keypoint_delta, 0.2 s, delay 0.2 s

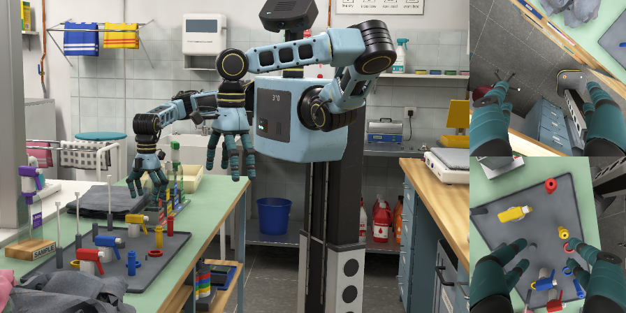R -266 431 1843, 1 100 1, 89 0 -46, 60, tips 18 -38 131, 19 39 131, -19 38 131, -19 -38 131. L -6 237 1262, 0 100 0, -44 0 90, 112, tips 19 66 131, 19 -66 131, -19 -66 131, -19 66 131. Base. Camera 599, 0 16 99, 100 -2 0

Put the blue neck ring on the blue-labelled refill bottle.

R494536381485500459512501538t500499500i500501500m500500500r500500500 L500500500 B500500500
